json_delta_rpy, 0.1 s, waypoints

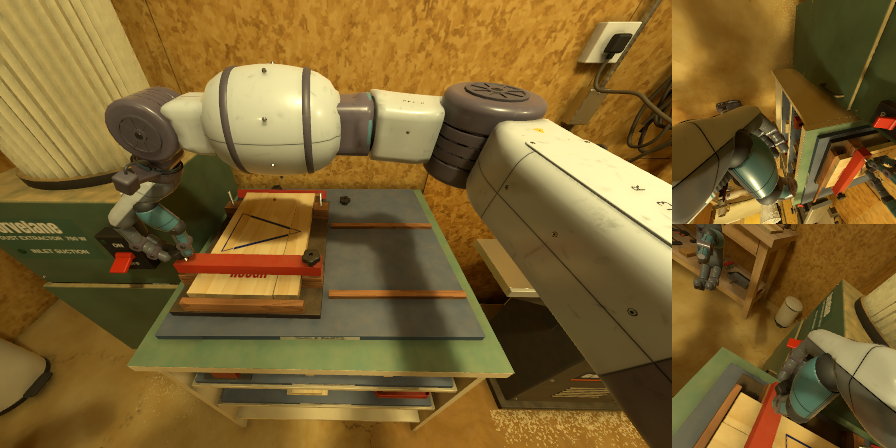R 573 328 921, 0 -17 -99, 2 99 -17, 26, tips 22 35 153, 30 79 154, 6 83 154. L 296 475 912, 51 -86 0, 0 0 100, 45, tips 21 -25 153, 30 -90 154, 6 -90 155. Base. Head 0 40. Camera 258 1 1255, 77 0 -64, 0 -100 0

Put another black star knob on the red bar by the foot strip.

{"right": {"position": {"x": 0.0, "y": -4.0, "z": -2.0}, "rotation": {"roll": 8.0, "pitch": 0.0, "yaw": 0.0}, "grip": 0.09, "thumb": {"thumb_x": 2.0, "thumb_y": 23.0, "thumb_z": -7.0}, "index": {"index_x": 0.0, "index_y": -14.0, "index_z": -5.0}, "middle": {"middle_x": -0.3, "middle_y": -10.7, "middle_z": -4.0}}, "left": {"position": {"x": -0.7, "y": -0.6, "z": 0.7}, "rotation": {"roll": -0.1, "pitch": 0.0, "yaw": -0.3}, "grip": 0.39, "thumb": {"thumb_x": 0.1, "thumb_y": 0.0, "thumb_z": 0.0}, "index": {"index_x": 0.1, "index_y": -0.5, "index_z": 0.4}, "middle": {"middle_x": 0.0, "middle_y": -0.3, "middle_z": -0.5}}, "base": {"forward": -0.1, "left": 0.3, "turn_left": 0.0}, "head": {"pan": -0.1, "tilt": 0.0}}
